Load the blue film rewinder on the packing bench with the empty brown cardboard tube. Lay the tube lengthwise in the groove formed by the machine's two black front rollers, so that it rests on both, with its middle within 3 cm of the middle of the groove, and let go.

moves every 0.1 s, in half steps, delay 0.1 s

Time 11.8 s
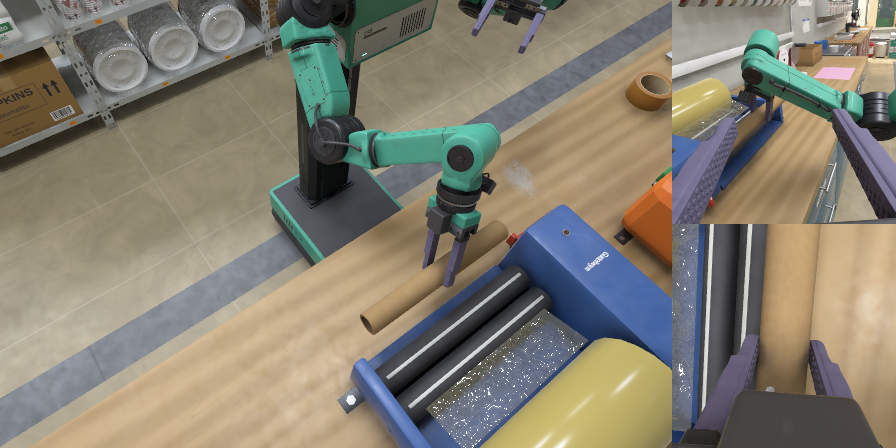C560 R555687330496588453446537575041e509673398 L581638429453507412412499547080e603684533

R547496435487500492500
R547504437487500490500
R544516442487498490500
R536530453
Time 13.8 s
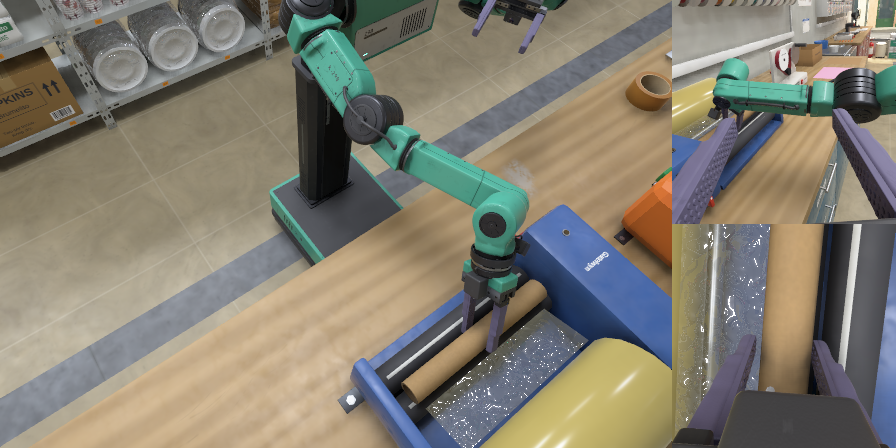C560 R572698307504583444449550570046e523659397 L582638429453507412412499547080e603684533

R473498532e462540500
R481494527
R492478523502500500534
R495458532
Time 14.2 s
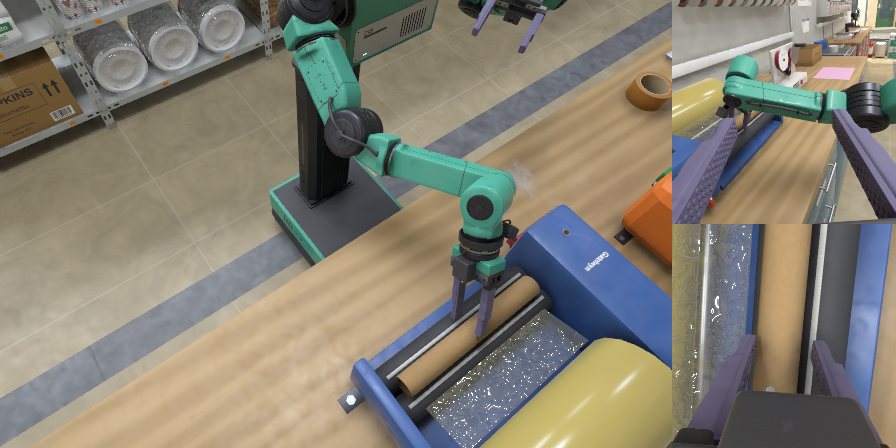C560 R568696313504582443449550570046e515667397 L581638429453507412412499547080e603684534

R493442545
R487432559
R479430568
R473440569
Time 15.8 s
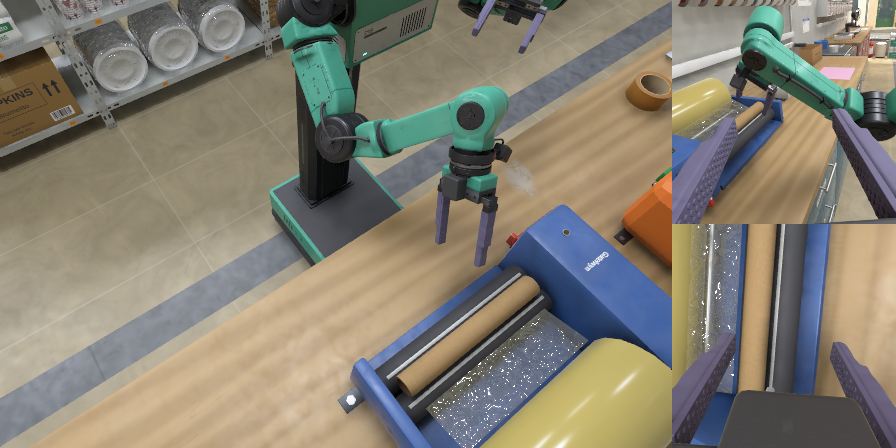C560 R561674337504583444449550570080e512673399 L582638429453507412412499547080e603684533

hold
hold
hold
hold
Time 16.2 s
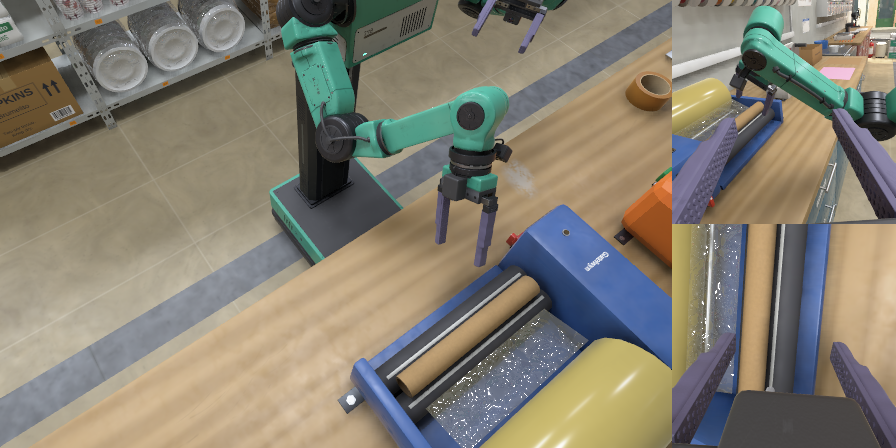C560 R561674337504583444449550570080e512673399 L582638429453507412412499547080e603684533

done
